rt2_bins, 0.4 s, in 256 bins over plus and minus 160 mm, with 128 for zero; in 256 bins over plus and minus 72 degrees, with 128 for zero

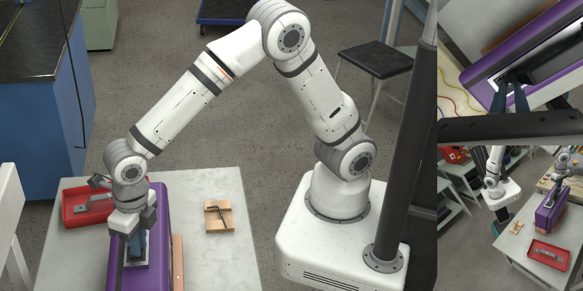R 401 391 974, 0 0 -100, -2 -100 0, 13. Base. Camera -68 1035 1793, 32 -74 -59, -92 -39 -2

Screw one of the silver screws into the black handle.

0 128 128 128 128 128 128 255 128 128 128
